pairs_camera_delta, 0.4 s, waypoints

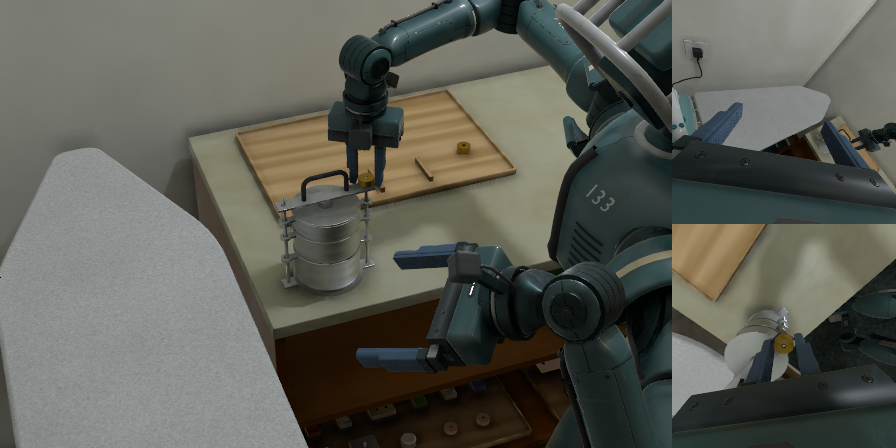R 49 -77 1787, 3 80 60, 97 13 -21, 30. L 54 84 1128, -80 7 59, 33 -77 54, 110. Base. Camera 1199, -2 -80 -60

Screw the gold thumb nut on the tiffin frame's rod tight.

R: position x=+0 y=+0 z=+0 rotation rx=-1.1 ry=-42.7 rz=-31.8 | L: position x=+0 y=+0 z=+0 | base forward=+0 left=+0 turn_left=+0.0
